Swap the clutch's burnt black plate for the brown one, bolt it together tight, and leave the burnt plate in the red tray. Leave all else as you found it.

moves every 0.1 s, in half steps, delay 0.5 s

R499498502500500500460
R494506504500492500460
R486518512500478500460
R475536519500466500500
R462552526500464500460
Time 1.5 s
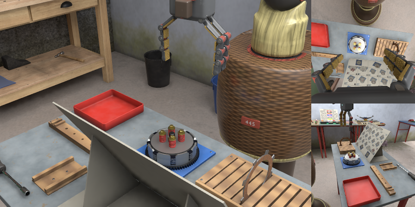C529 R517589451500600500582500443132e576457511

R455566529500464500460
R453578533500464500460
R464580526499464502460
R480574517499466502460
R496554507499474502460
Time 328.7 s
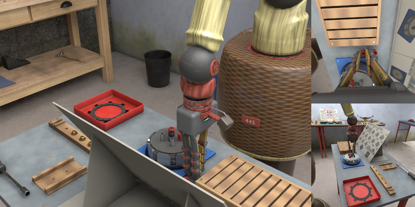C529 R519648429500600500429500429017e550487471

R501438504
R501422504
R496408507
R488410517
R468438540
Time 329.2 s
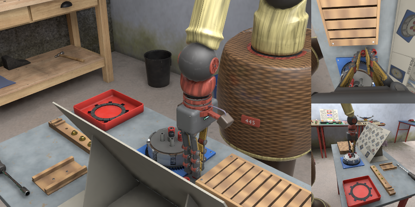C529 R519646429500600500429500429017e551487472

R450472564
R445494572
R449498565
R465506548
R479514531
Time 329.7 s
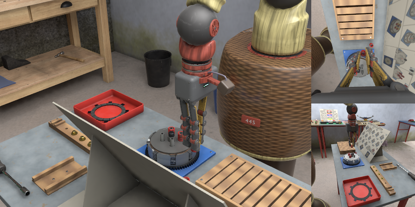C529 R518625431500600499429499429017e557475482

R493520515
R498522506
R501516503
R501508503
R501502503
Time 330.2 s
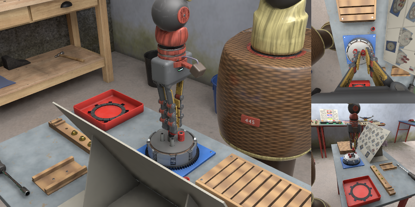C529 R506625446501600499429500429017e553473491

hold
R503500503
hold
R501500504
hold
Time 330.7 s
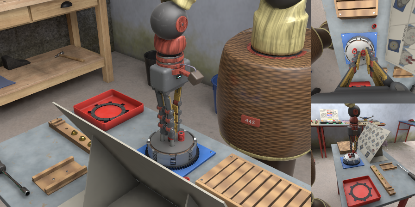C529 R505630447500600500429500429017e550475489

R499500502
R498500499
R501500498
R503500499
R504500499
R506500502
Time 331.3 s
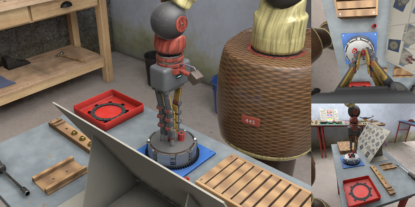C529 R505630447500600500429500429017e550475489

R503502503
hold
R501504504
hold
hold
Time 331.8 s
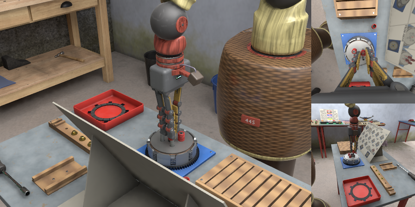C529 R505630447500600500429500429017e550476489

hold
R503502503
R505500504
hold
R504500506
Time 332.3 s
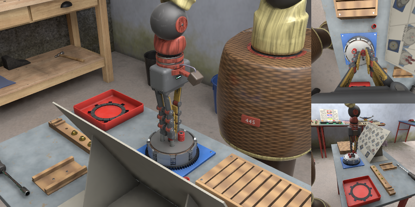C529 R505630447500600500429500429017e550476489

R501496504
R498496506
R497496503
R497498501
R498498499
R501496498
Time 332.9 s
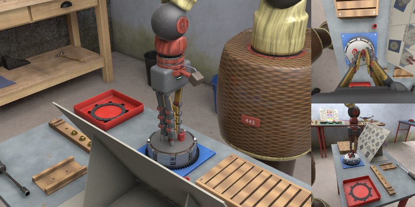C529 R505630447500600500429500429017e550476489

R501496496
R504496499
R506498502
R505498504
R503498505
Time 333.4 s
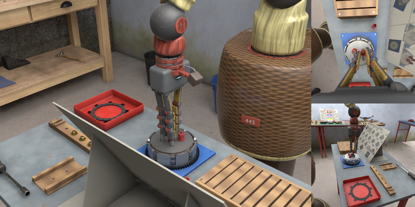C529 R505630447501600500429500429017e550476489

R499498504
hold
hold
hold
R501506503
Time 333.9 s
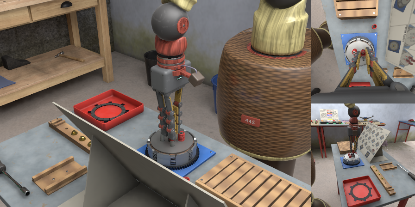C529 R505630447500600500429500429017e550476489

R501516503
R501522503
R499520502
R501510503
hold
hold
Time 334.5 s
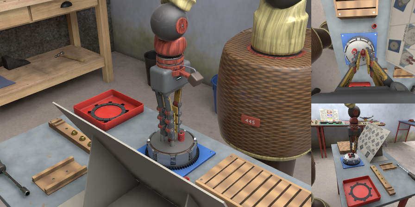C529 R505631447500600500429500429017e549476489

R501496503500500500510
R501496503500500500507
hold
hold
R500498500
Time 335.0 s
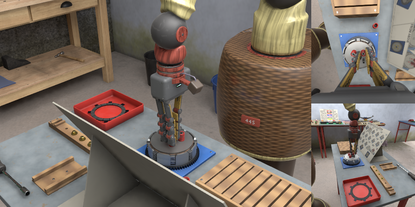C529 R505635447500600500429500429017e548478487

hold
R500488500
R502472501
R508466484
R514474456
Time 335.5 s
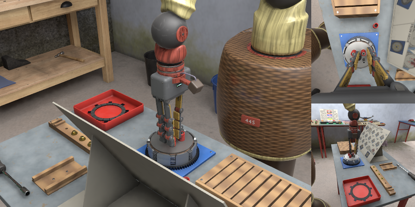C529 R505635447500600500429500429027e548478487

R521486429
R525494411
R525506411
R522526425
R517544449
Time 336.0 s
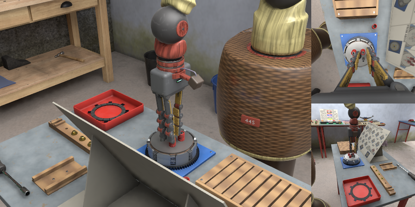C529 R505631446500600500429500429024e550476488

R507556477
R501552498
R500540506
R501520504
R499506502
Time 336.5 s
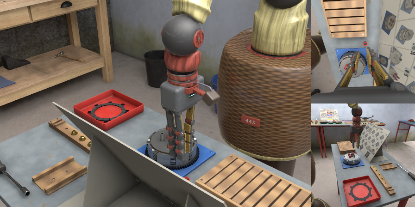C529 R511632425500600501429501429024e552481477

hold
hold
hold
hold
R501504504
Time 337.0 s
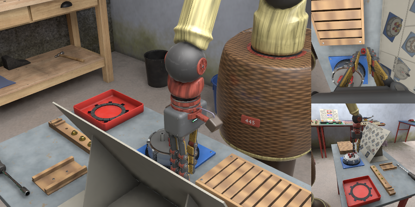C529 R512644422501600500429501429024e548488470

R501512504
R501516503
R499514502
R499508502
hold
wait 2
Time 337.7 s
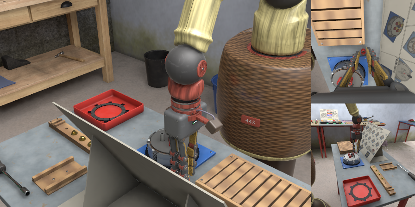C529 R512646422500600500429500429024e547489469

R501496503500500500488
hold
hold
hold
hold
hold
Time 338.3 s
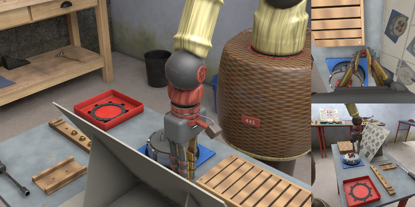C529 R512648422500600500429500429024e547491468

hold
hold
R499486502
R499466502
R499438502
R501412503
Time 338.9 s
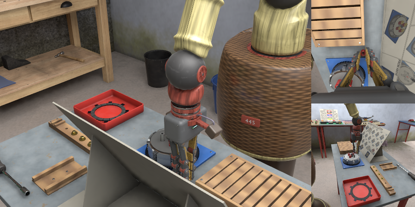C529 R512648422500600500429500429017e547491468

R495402515
R486410537
R473438565
R463470589
R456492601
